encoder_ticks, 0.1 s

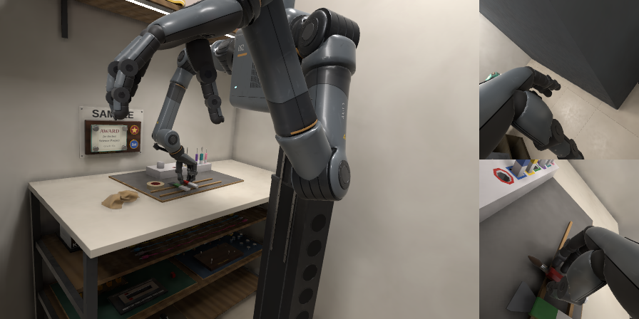R joints 43 90 -111 98 -95 57 -8, 146 -471 36, -5 9 -99, -90 -43 1, 24, tips 17 26 124, 25 67 124, 6 67 125, -13 40 67. L joints 6 19 21 144 29 -115 5, 421 358 384, 1 0 -100, -100 0 -1, 96, tips 17 13 122, 29 -106 123, 6 -107 125, -18 -107 121. Torso joints 809. Base. Camera 502 704 402, -46 -87 -20, -89 44 11
2535,3073,782,3165,963,2702,1963,24,17,26,124,25,67,124,6,67,125,-13,40,67,2113,2262,2291,3684,2373,743,2103,96,17,13,122,29,-106,123,6,-107,125,-18,-107,121,809,0,0,2048

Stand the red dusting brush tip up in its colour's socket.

2533,3069,782,3160,964,2699,1963,24,17,26,124,25,67,124,6,67,125,-13,40,66,2113,2262,2291,3684,2373,743,2103,96,17,13,122,29,-106,124,6,-107,125,-18,-107,121,809,0,0,2048
